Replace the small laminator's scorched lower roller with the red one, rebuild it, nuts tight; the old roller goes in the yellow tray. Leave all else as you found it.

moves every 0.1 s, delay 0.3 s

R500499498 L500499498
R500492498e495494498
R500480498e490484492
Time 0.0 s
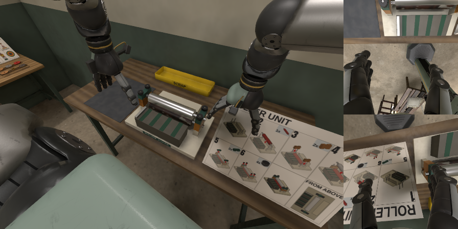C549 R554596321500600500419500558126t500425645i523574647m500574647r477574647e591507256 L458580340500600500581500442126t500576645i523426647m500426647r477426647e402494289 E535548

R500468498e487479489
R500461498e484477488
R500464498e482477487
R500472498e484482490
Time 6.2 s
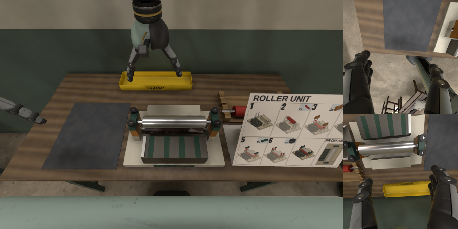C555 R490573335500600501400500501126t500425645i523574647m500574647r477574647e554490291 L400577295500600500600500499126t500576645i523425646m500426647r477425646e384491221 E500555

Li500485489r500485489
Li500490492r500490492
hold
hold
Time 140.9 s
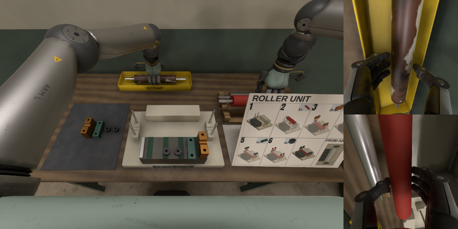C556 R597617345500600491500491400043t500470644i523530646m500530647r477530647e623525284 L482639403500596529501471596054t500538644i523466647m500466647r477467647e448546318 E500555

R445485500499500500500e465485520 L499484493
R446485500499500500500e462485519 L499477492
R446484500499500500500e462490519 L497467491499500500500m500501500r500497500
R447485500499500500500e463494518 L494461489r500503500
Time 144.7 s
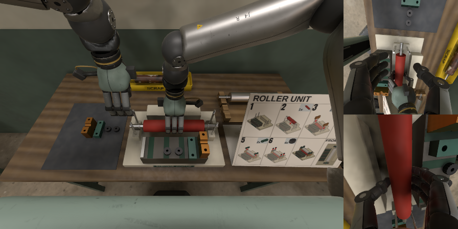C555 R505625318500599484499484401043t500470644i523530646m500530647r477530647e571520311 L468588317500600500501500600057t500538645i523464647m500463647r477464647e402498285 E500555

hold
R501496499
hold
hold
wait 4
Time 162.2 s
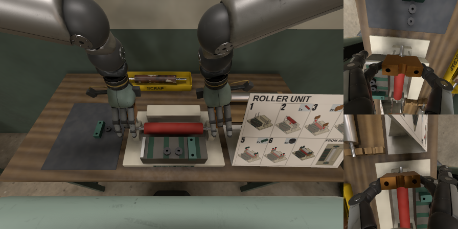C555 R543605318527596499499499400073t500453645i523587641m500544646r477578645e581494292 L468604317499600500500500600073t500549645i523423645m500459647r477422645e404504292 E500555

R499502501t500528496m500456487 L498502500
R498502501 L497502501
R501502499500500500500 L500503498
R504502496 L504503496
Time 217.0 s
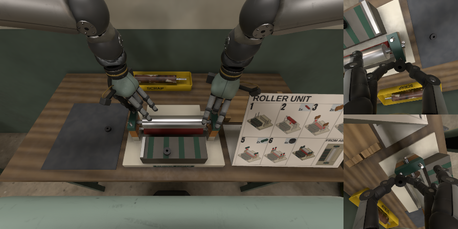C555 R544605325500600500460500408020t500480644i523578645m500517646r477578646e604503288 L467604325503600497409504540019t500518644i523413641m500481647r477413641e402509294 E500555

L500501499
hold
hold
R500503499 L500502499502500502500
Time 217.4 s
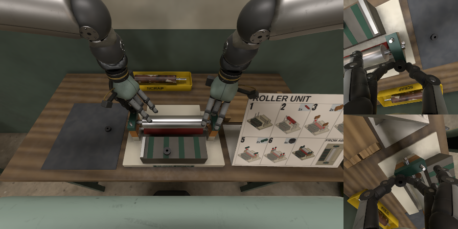C555 R544608325500600500460500408020t500480644i523578645m500517646r477578646e603504290 L467606325503600497409504540019t500518644i523413641m500481647r477413641e402510295 E500555

R500506499500504500500 L501505499503503503500
R500504499500522499500 L501504499502521502500e508495502
R500501500500541499500 L500501499500541501500e508493500
R500501500500550500500 L500501499499551500500t500480491m500532484
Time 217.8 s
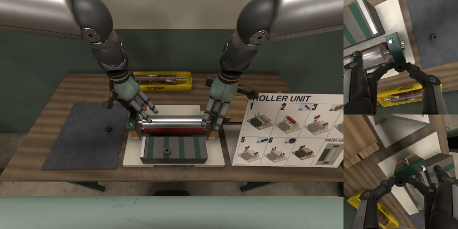C555 R544609325500600500460500408020t500480644i523578645m500517646r477578646e604505290 L467607325501600499409501541019t500518644i523413641m500481647r477413641e402510296 E500555

R500500500500551500500e503507503 L500501499500552500500m500533484
R500500500500552499500 L500501499500551500500
R500500500500552499500 L500501499500552501500e507492499
R501500500500551500500 L501501499500552500500
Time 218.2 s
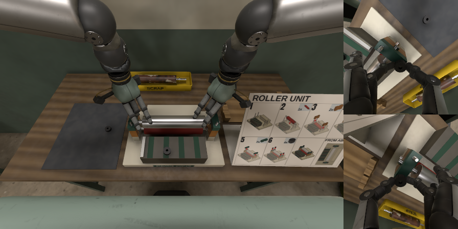C555 R544609325500600500415500447020t500480644i523578645m500517646r477578646e604507292 L467608326500600499448501585019t500518644i523413641m500481646r477413641e405508296 E500555

R501501500500552500500e502506503 L501501499500552500500e506492497
R501500500500552499500 L500501499500552500500
R501500500500551499500t500514495m500477490 L500501498500552500500t500485494m500525489
R501501500500551499500t500505499m500492498e502507503 L500501498500552500500t500495498m500509497
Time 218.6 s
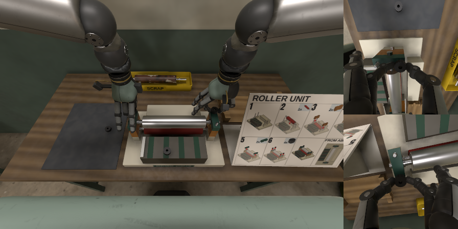C555 R544609325500600500402500522020t500480644i523578645m500517646r477578646e606511293 L468608326500600500522500598019t500518644i523413641m500481646r477413641e406505295 E500555

R501500500500548499500t500499500m500500501 L500501498500549501500t500501500m500500501e501501502
R501500500500530500500m500501500 L500501498500531500500m500499500
R501501500500508500500m500501500 L500501499500508500500
R500499499500480500500t500500499m500501499 L499499498500480500500t500501500m500500499
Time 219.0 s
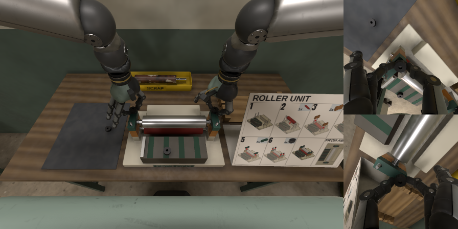C555 R544609326500600500445500584021t500479644i523578645m500517646r477578646e607513294 L468608325500600500584500555021t500519645i523413641m500481646r477413641e408502293 E500555

R500496498500459500500t500498500i500502499m500504500r500502499 L498497498500459500500t500503500m500498500
R499496498500450500500t500495500i500509495m500507500r500509495e497491497 L498498499500450500500t500507500i500495497m500494500r500495496
R499498498500449500500t500494500i500514493m500507500r500514492e494491498 L499499499500449500500t500508500i500492494m500494500r500492494
R499499498500448500500t500496500i500518489m500504500r500514492 L500499499501448500500m500496500r500488491
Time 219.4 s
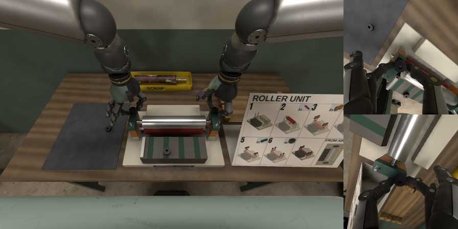C555 R544609326500600499442500581025t500477644i523578645m500519646r477578646e607513294 L468608325500600500581500558025t500521645i523413641m500479647r477413641e407504294 E500555

R500499498500448501500i500514491r500513491e497494498 L500499499501448500500t500503500i500492494m500499500r500489491
R500499499500448501500i500511492r500511491 L501499499500448500500t500499500i500491493r500492493
R500500499501449500500t500500501i500507495r500509493 L501500499500450500500t500499500r500495496e498505503
R500500499501449500500i500504497 L500500499501450500500i500496496
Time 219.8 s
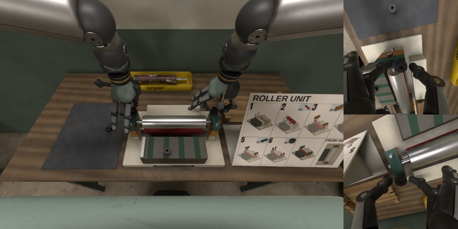C555 R544609325501600499401501517036t500472644i523593637m500526646r477592638e606510292 L468607325500600500517500598037t500528645i523406636m500473647r477405635e405507295 E500555

R499499498500449501500m500499500r500503497e496493498 L500499499501449500500t500499500m500502500r500498499e501501501
R500499498500449500500t500504500i500501499m500496500r500501499 L500499499500448500500t500495500m500505500
R500499499500453500500t500506500 L500499499500453500500m500505500
R500500499500471500500m500496501 L500500499500471500500t500495500m500505500e500503502
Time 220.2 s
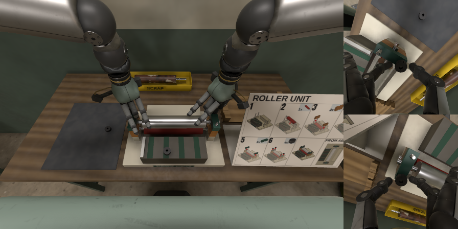C555 R544609325500600500418500443037t500472645i523602630m500526646r477602630e605508291 L468607325500600500444500583037t500528645i523399631m500474647r477397629e404510296 E500555

R500500499500489500500t500505500m500496501 Lt500499500m500502500
Rt500503499m500497499r500499501 Lt500494498i500497497m500510497r500501500
Rt500510497i500497502m500486495r500496504 Lt500499500i500496496m500502500r500499499
R500499499500504500500t500502499i500499500m500496499r500499500 L500499498500503500500t500497499m500505498r500499499
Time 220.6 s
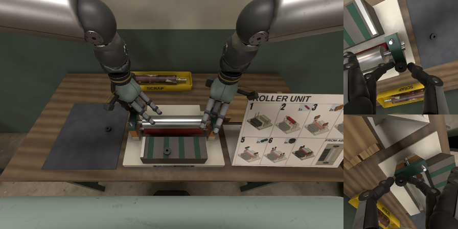C555 R544609325500600500460500408028t500477645i523603629m500522647r477603629e604505290 L468608325500600500409500540027t500523645i523402633m500479647r477398630e404511297 E500555

R500499499500522500500t500506498i500497502m500490497r500497502e500501501 L500499499500521500500t500492498i500498498m500513496r500500499
R500499499500541500500t500510497i500495504m500484495r500495504 L500499499500541500500t500486495i500501501m500521491r500504503
R500499499500550500500t500511496m500481493r500494505 L499499498500550500500i500504503r500507505
R500499500500551500500i500494505m500483494r500494505e501506504 L499499499500551500500i500505504m500519492r500506504e503493497
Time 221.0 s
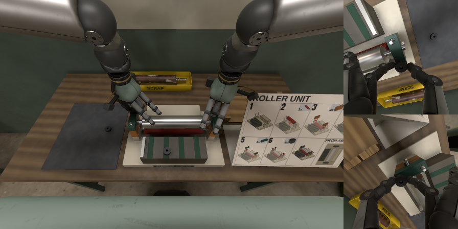C555 R544609325500600500455500411023t500479644i523600630m500520646r477600631e604505290 L468607325500600499411500546023t500522644i523402634m500481646r477400631e404510297 E500555

R500499500500552499500t500509497i500493505m500485495r500494505 L500499499500552500500t500489497i500505504m500517494r500503502
R500499499500552499500t500507498i500493504m500487496r500493504 L500499499500552500500t500490497i500505503m500515494
R500499500500551499500t500506498i500493504m500488496r500493504e502507503 L499499499499551500500t500490497i500503502m500514495r500499499e504493497
R500499500500552500500i500493504m500490496r500494504 L499499499500552500500t500491497i500503502m500513495
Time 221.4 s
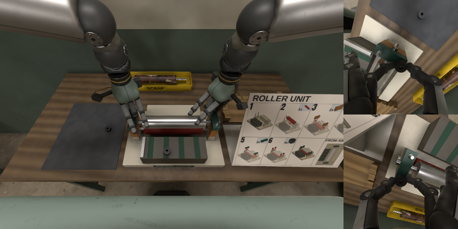C555 R544609325500600500406500465021t500480644i523595635m500519646r477595636e605508291 L468608325500600500465500594021t500521644i523407637m500482646r477411640e404508296 E500555

R500499500501551500500t500505498i500495503m500491497r500493504 L500499499500551500500t500492498i500504503m500512496
R501499500500551499500t500504499i500497502m500493498r500495503e501505503 L500499499500551500500t500494498i500503502m500509497r500497498e506493498
R501499500500551499500t500501500i500501499m500498500r500500499 L500499499500551500500t500498499i500500499m500503499r500498499
R501499500500549499500t500501500i500503498m500501500r500504497 L499499499500548500500t500501500i500497498m500500499
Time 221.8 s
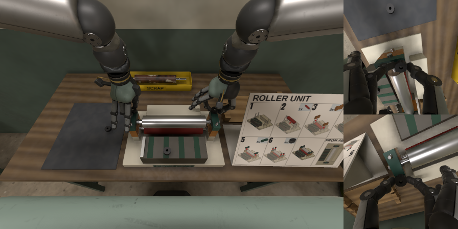C555 R544609325500600500409500541022t500480644i523587640m500519646r477587640e606511293 L467607325500600500541500591021t500521644i523411640m500482646r477415643e406505294 E500555

R501499500500531500500t500500499 L500499499500530500500m500499500
R500499499500507500500t500500499m500501500e499499500 L500499499500508500500
R499499499500480500500t500499500 L500499498500481500500t500501500m500499500e501501502
R499499499500459500500t500497500m500503500 L500499498500459500500t500503500i500497498m500497500r500498499
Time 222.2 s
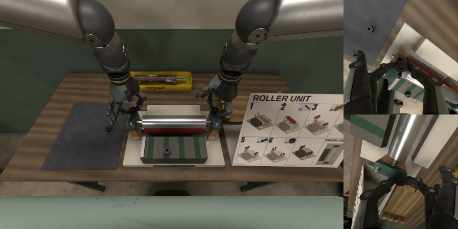C555 R544609325500600499458501591024t500478645i523587640m500520647r477586641e607513294 L467607325500600500591500542024t500523645i523414642m500481646r477415642e407503293 E500555

R499499499500449501500t500494500i500505497m500505500r500505497 L500500499500449500500t500506500i500496497m500494500r500493495
R500500498500449501500i500508495r500508495e497494498 L500500499500449500500i500492494r500490493e498508504
R500500498501449500500t500497500i500508495r500509494 L500499499501449500500t500503500i500492494r500492494
R500499498501448500500i500507495r500509494 L500499499501448500500i500494495r500489491
